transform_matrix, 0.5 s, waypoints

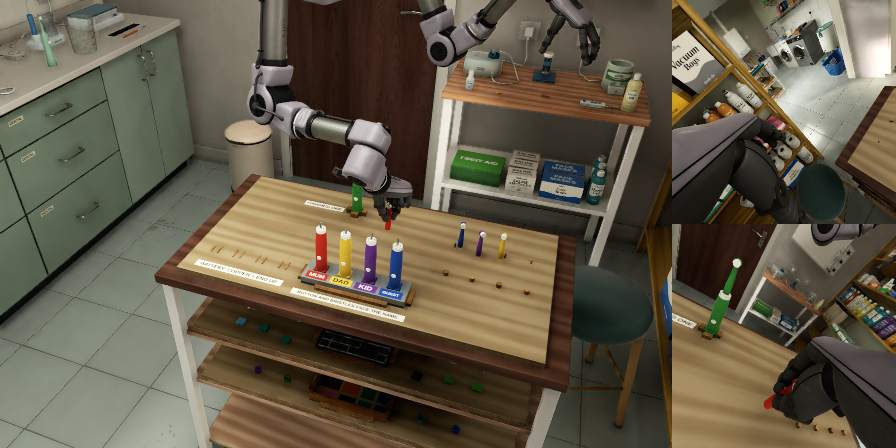R 366 -225 165, 2 8 -100, -2 100 8, 1, tips 15 38 124, 21 54 125, 5 53 126, -12 43 56, -28 40 51. L 520 278 461, 0 0 -100, -100 0 0, 96, tips 15 12 123, 26 -105 124, 5 -106 125, -16 -106 122, -40 -102 103. Base. Camera 1026 -1175 953, -54 62 -58, 75 66 0
right matrix: -0.999 -0.021 0.025 0.366 -0.019 0.997 0.079 -0.225 -0.027 0.078 -0.997 0.165; gripper: 0.001; thumb: 0.015 0.038 0.124; index: 0.021 0.054 0.125; middle: 0.005 0.053 0.126; ring: -0.012 0.043 0.056; little: -0.028 0.040 0.051
left matrix: 0.000 -1.000 -0.001 0.520 -1.000 0.000 -0.001 0.278 0.001 0.001 -1.000 0.461; gripper: 0.096; thumb: 0.015 0.012 0.123; index: 0.026 -0.105 0.124; middle: 0.005 -0.106 0.125; ring: -0.016 -0.106 0.122; little: -0.040 -0.102 0.103
base: 0.000 0.000 0.000

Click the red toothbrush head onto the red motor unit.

right matrix: -0.992 -0.121 0.033 0.302 -0.117 0.989 0.092 -0.319 -0.044 0.087 -0.995 0.215; gripper: 0.000; thumb: 0.018 0.067 0.111; index: 0.020 0.037 0.118; middle: 0.005 0.038 0.117; ring: -0.012 0.042 0.056; little: -0.027 0.040 0.051
left matrix: 0.000 -1.000 0.000 0.520 -1.000 0.000 0.000 0.278 0.000 0.000 -1.000 0.460
